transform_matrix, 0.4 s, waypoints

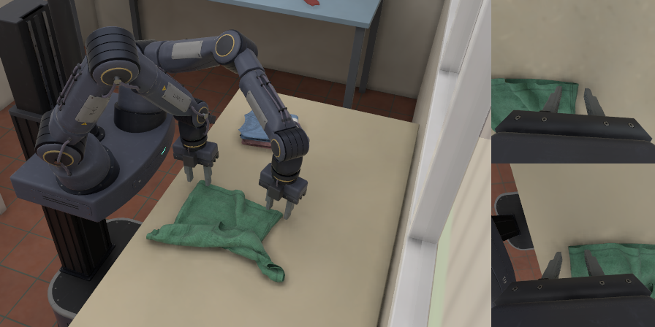R 335 -32 32, 6 0 -100, 100 -1 6, 44. L 573 -64 32, -7 2 -100, 97 -23 -7, 43. Base. Camera 802 -975 996, -25 71 -65, 94 35 2
right matrix: 0.012 0.998 0.057 0.335 1.000 -0.012 -0.001 -0.032 0.000 0.057 -0.998 0.032; gripper: 0.044
left matrix: 0.233 0.970 -0.069 0.573 0.972 -0.233 0.019 -0.064 0.002 -0.071 -0.997 0.032; gripper: 0.043
base: 0.000 0.000 0.000

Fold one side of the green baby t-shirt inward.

right matrix: 0.012 0.998 0.065 0.335 1.000 -0.012 -0.004 -0.031 -0.003 0.065 -0.998 0.012
left matrix: 0.240 0.968 -0.068 0.573 0.971 -0.240 0.015 -0.064 -0.001 -0.069 -0.998 0.012
